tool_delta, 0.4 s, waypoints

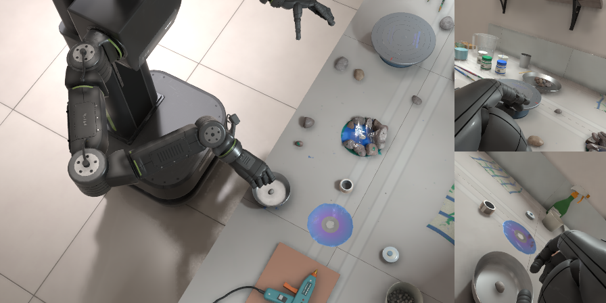R 0 1420 604, 19 97 -12, 81 -23 -54, 13, tips 14 22 90, 14 57 91, 5 37 62, -8 34 55, -18 32 50. L 155 1332 1001, 36 55 -76, -92 10 -37, 81, tips 13 10 103, 18 -89 104, 3 -89 105, -11 -90 102, -24 -88 86. Camera 1494, -5 90 43, 100 6 0

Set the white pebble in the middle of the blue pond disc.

R500500500499500500501t500500500i500500500m500500499r500500500l500500500 L482502512500500500500
